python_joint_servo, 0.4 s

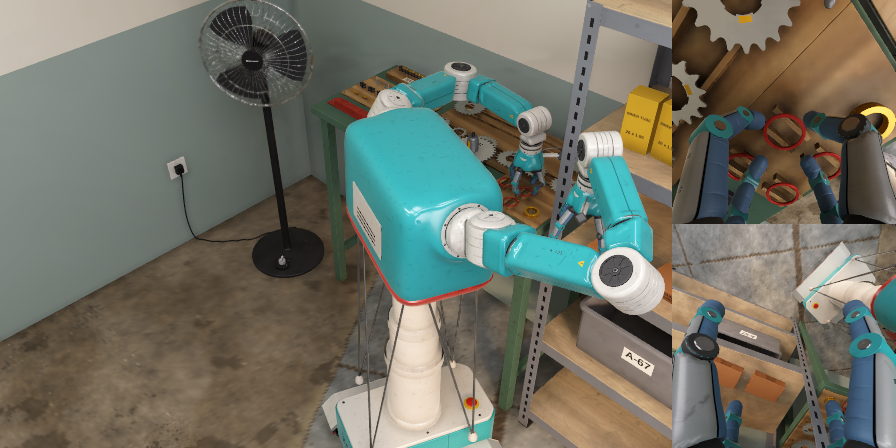R joints 86 93 -41 137 -51 102 163, 254 -299 260, 0 0 -100, 0 100 0, 126, tips 0 -73 123, 72 0 123, 0 72 123, -72 0 123. L joints 72 47 -68 112 -98 91 11, 404 149 31, 0 0 -100, 37 -93 0, 50, tips 0 32 123, 32 0 123, 0 -32 123, -32 0 123. Torso joints 416. Base. Camera -532 -1231 1263, 20 74 -64, 95 -31 -7
right.servo_j([1.500, 1.618, -0.720, 2.396, -0.883, 1.788, 2.839])
right.gripper.move(0.126)
right.move_thumb(0.000, -0.073, 0.123)
right.move_index(0.072, 0.000, 0.123)
right.move_middle(0.000, 0.072, 0.123)
right.move_ring(-0.072, 0.000, 0.123)
left.servo_j([1.257, 0.815, -1.181, 1.962, -1.715, 1.585, 0.187])
left.gripper.move(0.050)
left.move_thumb(0.000, 0.032, 0.123)
left.move_index(0.032, 0.000, 0.123)
left.move_middle(0.000, -0.032, 0.123)
left.move_ring(-0.032, 0.000, 0.123)
torso.move(0.416)
base.move(0.000, 0.000, 0.000)

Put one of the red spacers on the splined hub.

left.servo_j([1.237, 0.804, -1.198, 1.949, -1.745, 1.566, 0.180])
left.move_thumb(0.000, 0.033, 0.123)
